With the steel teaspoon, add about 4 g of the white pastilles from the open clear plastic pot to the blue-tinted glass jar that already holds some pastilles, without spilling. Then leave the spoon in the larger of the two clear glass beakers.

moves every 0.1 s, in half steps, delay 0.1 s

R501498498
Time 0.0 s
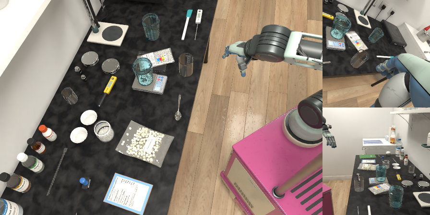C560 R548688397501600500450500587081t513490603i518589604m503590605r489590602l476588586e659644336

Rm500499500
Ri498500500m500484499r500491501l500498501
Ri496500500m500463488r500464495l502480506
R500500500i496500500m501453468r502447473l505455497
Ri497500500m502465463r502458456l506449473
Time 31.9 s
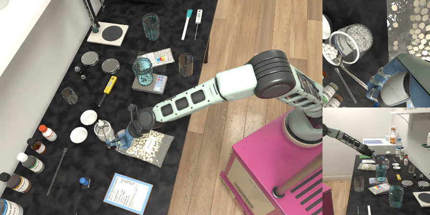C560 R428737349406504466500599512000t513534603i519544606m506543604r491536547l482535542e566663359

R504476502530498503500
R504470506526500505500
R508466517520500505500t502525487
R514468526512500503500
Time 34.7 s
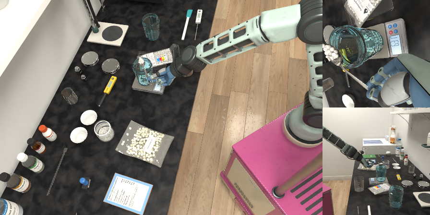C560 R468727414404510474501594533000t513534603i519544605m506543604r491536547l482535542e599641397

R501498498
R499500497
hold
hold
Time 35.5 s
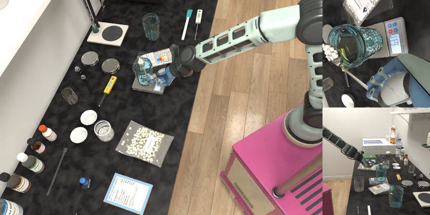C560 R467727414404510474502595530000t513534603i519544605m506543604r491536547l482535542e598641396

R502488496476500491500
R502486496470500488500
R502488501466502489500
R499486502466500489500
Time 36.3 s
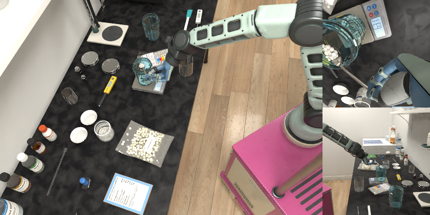C560 R467722415406514469520596482000t513534603i519544605m506543604r491536547l482535542e594643397

R497480507466500489500
R496480509466500489500
R497480512465498490500
R496480514465498490500
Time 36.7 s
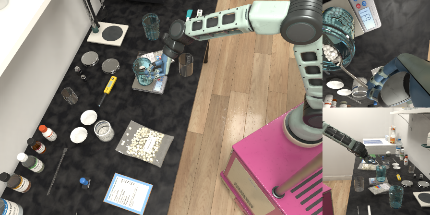C560 R467718417407514465529586458000t513534603i519544605m506543604r491536547l482535542e590646402

R495482515466500489500
R493480519466500489500
R493480521465500490500
R493480521465500490500
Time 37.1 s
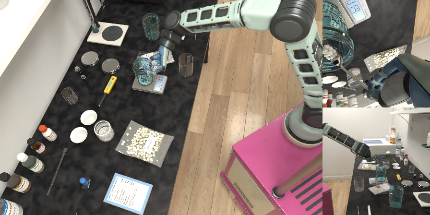C560 R465714421409512461536569437000t513534603i519544605m506543604r491536547l482535542e585650409

R494482523467500489500t502524488
R493486521471500491500
R495488515475500493500
R498490510482500496500
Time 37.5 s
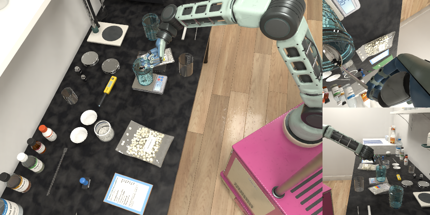C560 R463711426410511459541551424000t512534603i519544605m506543604r491536547l482535542e581654415

R499490506492500498500
R502490496502500501500
R504486491509500504500
R507478485517500506500
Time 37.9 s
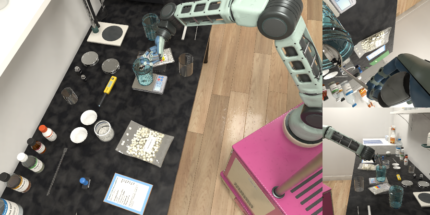C560 R463709426409510459540550424000t512534603i519543605m506543604r491536547l482535542e581654415

R507472479525500507500
R505470469528500511500
R500474461528500511500
R487484446525498507500
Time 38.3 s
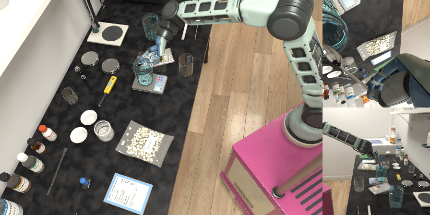C560 R464704420409511461536567435000t512534603i519543605m506543604r491536547l482535542e587649408

R471494434519498507500
R460502420514498504500
R453508410510498502500
R452512408507496503500
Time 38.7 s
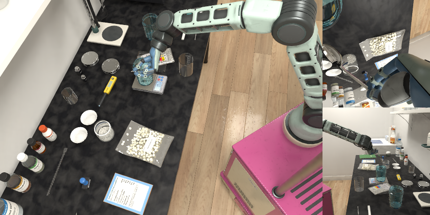C560 R455705403409513460535575444000t512534603i519543605m506543604r491536547l482535542e584649401

R451512409505496503500
R449510406505498503500e464516464
R449510409507498503500
R450512407507496503500
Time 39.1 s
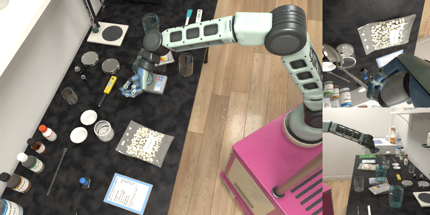C560 R444708383410513459535578448000t512534603i519544605m506543604r491536547l482535542e577652394

R451512409507496503500
R450510407507496503500
R453510410507498503500
R457514421502498501500
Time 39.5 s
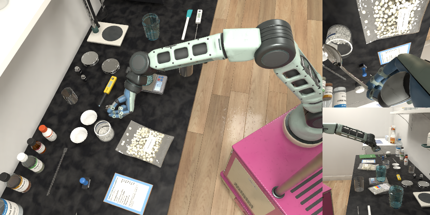C560 R433711363411513457534582454000t512534603i519543605m506543604r491536547l482535542e568658387

R461518436496498498500
R469522462490498498500
R482524481486498496500
R492520498487500494500
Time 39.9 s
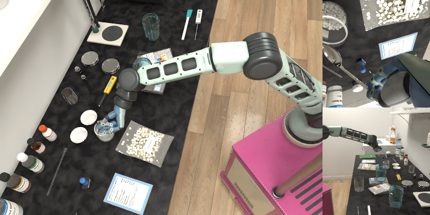C560 R426716353412513455537578449000t512534603i519543605m506543604r491536547l482535542e560665385

R498512504489500495500
R500504504492500498500
hold
hold
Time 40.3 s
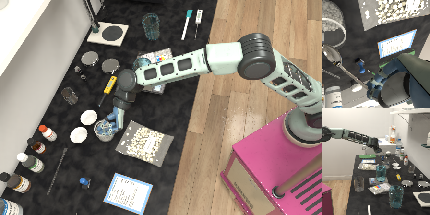C560 R425718354412512454539574445000t512534603i519543605m506543604r491536547l482535542e558667387

hold
hold
hold
R504496500
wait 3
R501502503496500498500
R498508508489500495500
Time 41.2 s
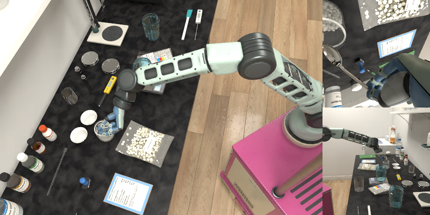C560 R425718354412512454539574445000t512534603i519543605m506543604r491536547l482535542e558667387

R498516514480500491500
R496522518475500488500
R493524519469500486500
R493524519467500485500
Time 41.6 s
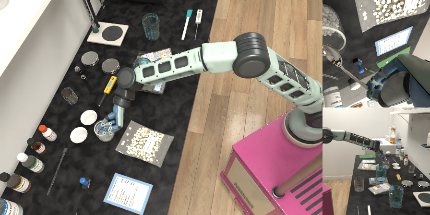C560 R424723357413512452544561434000t512534603i519543605m506543604r491536547l482535542e554672393

R494520517467500485500
R497516512468500488500
R498518510474500490500e482528520
R498522508481500493500
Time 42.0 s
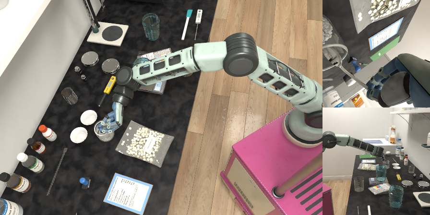C560 R423727361414509450550538422000t512534603i519543605m506543604r491536547l482535542e549679400

R501526503493500497500
R502526501502500501500
R503522497509500504500
R503518499515500507500
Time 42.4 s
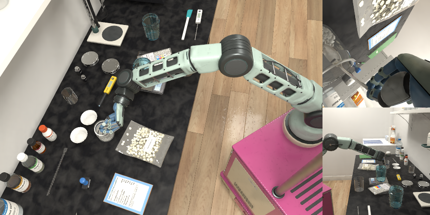C560 R422734362414509449550534420000t512534603i519543605m506543604r491536547l482535542e547682400

R503512499520500509500
R502510501524500511500
R503506499528500511500
R504504495530500512500
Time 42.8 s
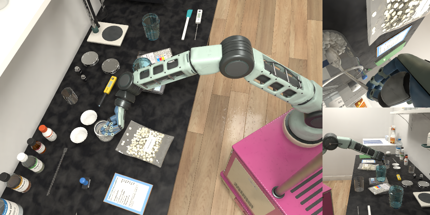C560 R422737362413510451547549427000t512534603i519543605m506544604r491536547l482535542e549679397

R506502492531500514500
R506500492531500514500
R507498490530500512500
R507496490530500512500
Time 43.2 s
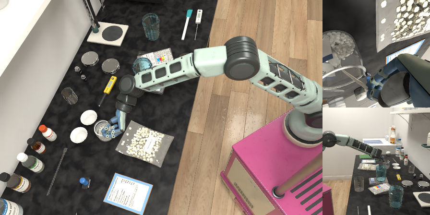C560 R423738360412512454541569441000t512534603i519543605m506543604r491536547l482535542e552675391

R508494488527500513500
R508494486525500512500
R508492486523502508500
R508490488521502507500
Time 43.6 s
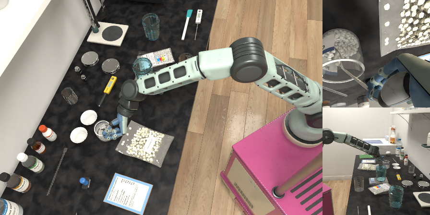C560 R424738358411514456535583456000t512534604i519543605m506543604r491536547l482535542e555670385

R508488488515500507500
R508488488509500504500
R507486490505500503500
R507486490504500502500
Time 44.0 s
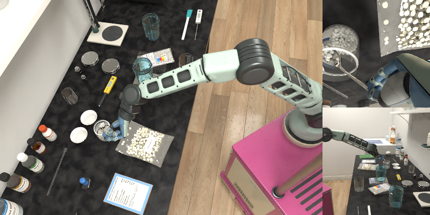C560 R425736355410514458531588464000t512534604i519543605m506543604r491536547l482535542e558668382

R507488490505500503500
R505490489507500503500
R506496487515500507500
R508502488524500511500
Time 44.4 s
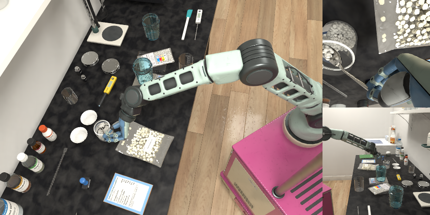C560 R426735353410514459529590468000t512534604i519543605m506543604r491536547l482535542e559666379

R508508488529500513500
R507510490531500514500
R508508488534500513500
R507504490535500514500
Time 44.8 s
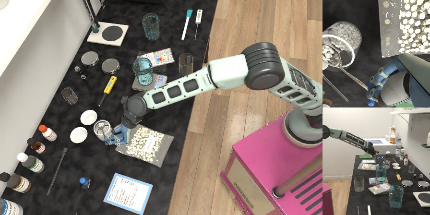C560 R427737351409514461520598489000t512534604i519543605m506543604r491536547l482535542e562664372

R506498492535500516500
R505492494535502516500
R505486494535502516500
R504480495533500515500
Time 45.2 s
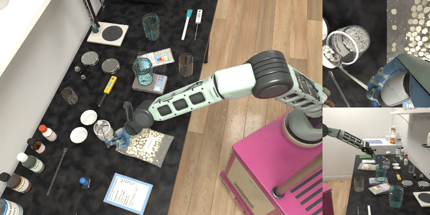C560 R427737349407513465508598516000t512534604i519543605m506543604r491536547l482535542e566663361

R505470504527500513500
R505466513522502510500
R514466531513502506500
R526472545
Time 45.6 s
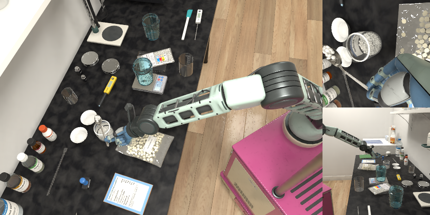C560 R428731351406511468500594534000t512534604i519543605m506543604r491536547l482535542e570661355

R537480559500502500500
R544492567498504499500
R550494573t504524488i497486493
R549496571500502500500
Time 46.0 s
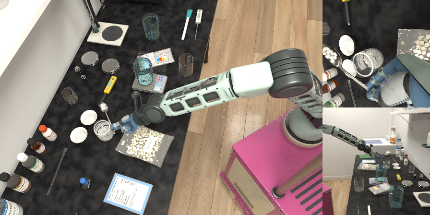C560 R436728365405511469500594534000t512534604i519543605m506543604r491536547l482535542e576653366

R549494571500504500500
R549496571i497484492
R549496571499502497500
R550496573499504497500
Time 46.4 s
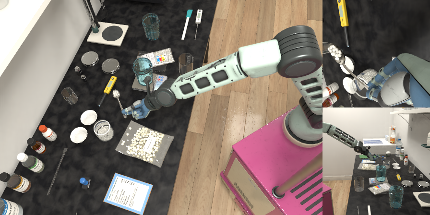C560 R446728381405511471501594533000t513534604i520543605m505543604r491536547l482535542e584648379

R549496571i496489495m499490494
R549496571498502499500
R548496573498502499500m500492495
R547496570500502500500t502525488i496487494m503497499
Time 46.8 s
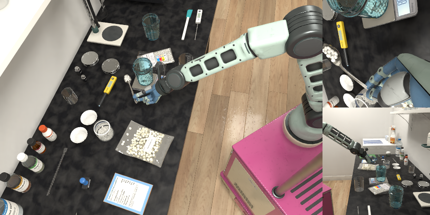C560 R457727397404512473503595532000t513534604i520544606m502542604r491536547l482535542e592644392

R548496568500504500500
R541496559t502523489i496486493m500490495
R525496536t502521489m499485491
hold
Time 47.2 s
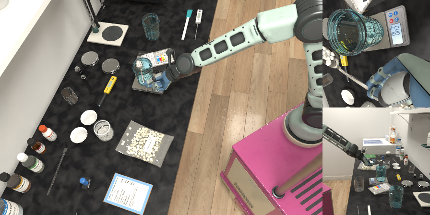C560 R466727412404512475503595532000t512536603i520544606m503546606r491536547l482535542e598642402

Rt503521489i496485493m501488493
Rt503522489m499487493
Ri496486493m498486491
Ri496488494m496484489
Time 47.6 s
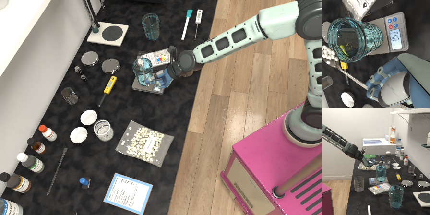C560 R466727412404512475503595532000t513535604i521543605m508545605r491536547l482535542e599642402

R501498498
R499500497i495490495m499487492
Rt503524487i495494497m499488493
Ri495493497m500489495
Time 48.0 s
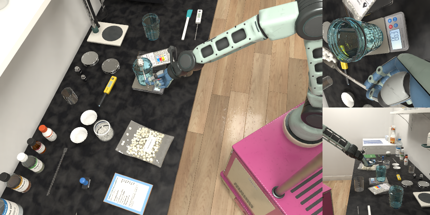C560 R466727412404512475503595532000t513534604i522543605m504544604r491536547l482535542e598642402

Rt503523488i495487494m501491495
Rt502521489i495485493m499488493
Rm497485490
R505496504
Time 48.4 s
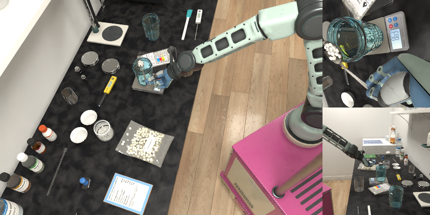C560 R466727412404512475503595532000t514536603i520545606m506544605r491536547l482535542e598642402

R511496514500502500500i496481490m499490494
R514498517t501522489i497480490m500493496
hold
Rt500523489i496485493m498489494
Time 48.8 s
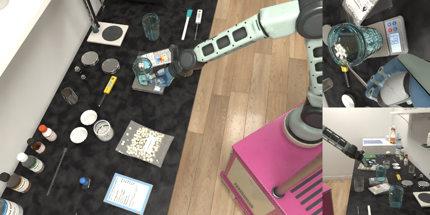C560 R467727415404512476503595532000t514534603i520544605m506543604r491536547l482535542e600642403

R501496498
Rm499489494
Rt502524488m501493496
Rm502495497
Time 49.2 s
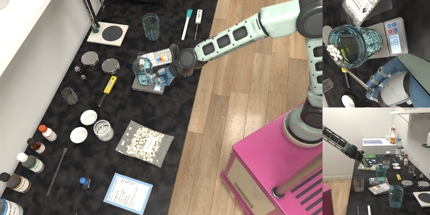C560 R467727415404512476503595532000t513534604i520544605m502543604r491536547l482535542e600642403

hold
Rm499489493
Rt502522489m499487492
Rm498486491
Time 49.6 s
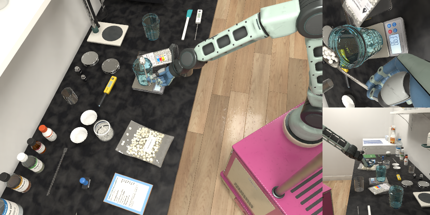C560 R467727415404512476503595532000t512535603i520543605m507545605r491536547l482535542e600642403

R503498499
Rt503523489m500490495
hold
hold
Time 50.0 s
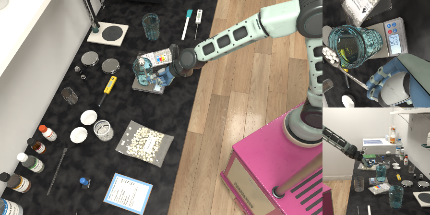C560 R467727415404512476503595532000t512535604i520543605m503544604r491536547l482535542e600642403

Rm502492496
hold
hold
Rm501489494
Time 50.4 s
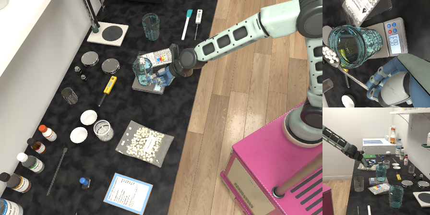C560 R467727415404512476503595532000t512535604i520543605m504545605r491536547l482535542e600642403

hold
Rt503522489m499487493
Rm497486491
hold
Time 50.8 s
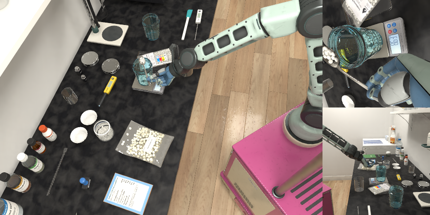C560 R467727415404512476503595532000t513535604i520543605m508544605r491536547l482535542e600642403

Rm497485490
Rm497487492
Rt503523488m498488493
Rm499490494
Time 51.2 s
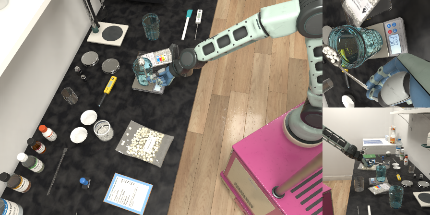C560 R467727415404512476503595532000t513534604i520543605m505544604r491536547l482535542e600642403

Rm498488493
hold
hold
hold
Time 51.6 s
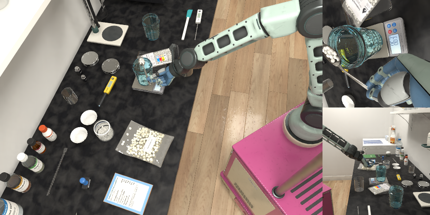C560 R467727415404512476503595532000t513534604i520543605m506544604r491536547l482535542e600642403

hold
R501496498495500497500
R501494498488500497500
R502490496482500496500
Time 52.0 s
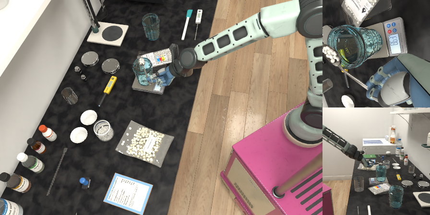C560 R467727414404512475505596529000t513534604i520543605m506544604r491536547l482535542e600642403

R503488499477500494500
R503486497471500491500
R503486499467500491500
R501486503465500490500
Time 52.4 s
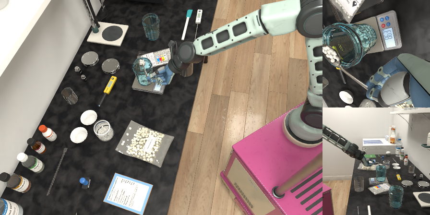C560 R468725414404513473510599510000t513534604i520543605m506544604r491536547l482535542e600642404

R500486504465500490500
R498482504465500490500
R497480505466500489500
R498480508467500489500
